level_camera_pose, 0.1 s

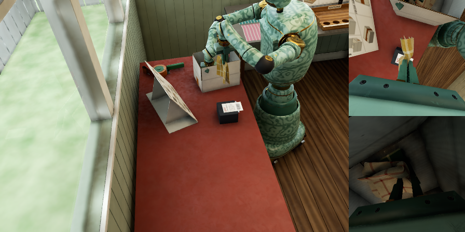R 97 1308 1693, -3 100 8, -100 -4 2, 22. L 174 1026 1460, 1 100 0, 98 0 22, 3. Base. Camera 1353, -8 70 71, 99 11 0
R524827673497600508400496502022 L544756615501600500598500522003 B500500500

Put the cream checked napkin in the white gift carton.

R523827673489599507401489499027 L544756615500600500598500522005
